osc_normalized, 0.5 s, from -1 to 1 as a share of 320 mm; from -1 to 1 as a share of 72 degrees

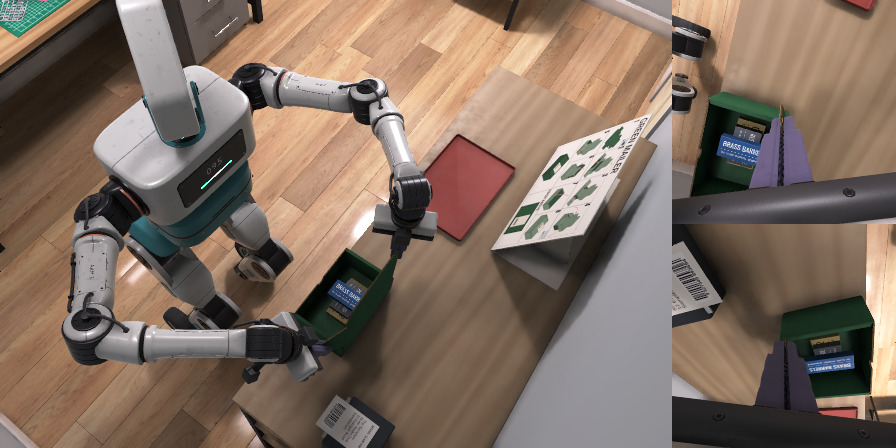R 573 -136 136, 18 44 -88, -92 39 0, 2. L 567 140 161, 0 0 -100, 88 48 0, 2. Base. Camera 795 -418 1348, -28 39 -88, 79 62 2

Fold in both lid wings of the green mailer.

[-0.062, 0.047, -0.002, 0.001, -0.008, -0.365, 1.00, -0.042, -0.037, -0.001, 0.000, -0.012, 0.363, 1.00, 0.000, 0.000, 0.000]
